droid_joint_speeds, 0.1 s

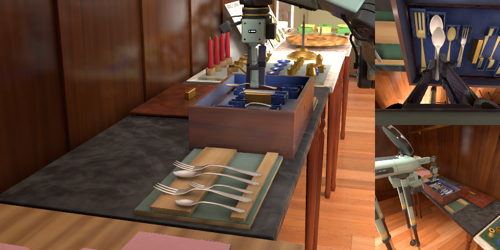R joints -94 111 59 128 55 99 -44, 513 113 938, 0 1 -100, 2 -100 -1, 5. Torso joints 543. Base. Camera 265 1359 1197, 31 -91 -28, -95 -31 -2

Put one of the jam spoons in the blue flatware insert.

[0.20, -0.03, 0.30, 0.29, 0.20, -0.32, -0.31, 1.00, -0.001, 0.000, 0.000, 0.00]
